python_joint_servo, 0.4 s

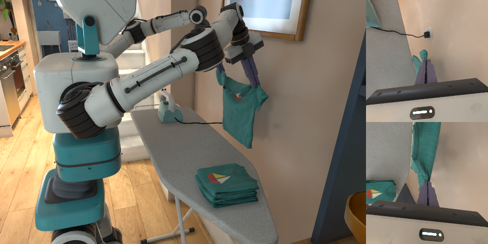R joints 117 7 -93 59 -88 86 -39, 629 -29 1200, 46 1 -89, 89 2 46, 2. L joints 122 38 -101 78 95 -83 -50, 624 248 1196, 46 1 -89, 89 2 46, 3. Torso joints 389. Base. Camera 85 -860 1434, 29 88 -38, 95 -30 2
right.servo_j([2.041, 0.115, -1.628, 1.034, -1.544, 1.508, -0.676])
right.gripper.move(0.002)
left.servo_j([2.129, 0.663, -1.770, 1.353, 1.655, -1.441, -0.873])
left.gripper.move(0.003)
torso.move(0.389)
base.move(0.000, 0.000, 0.000)

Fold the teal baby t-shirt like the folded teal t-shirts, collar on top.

right.servo_j([2.016, 0.136, -1.642, 1.089, -1.564, 1.478, -0.640])
right.gripper.move(0.000)
left.servo_j([2.103, 0.687, -1.775, 1.402, 1.627, -1.409, -0.845])
left.gripper.move(0.001)
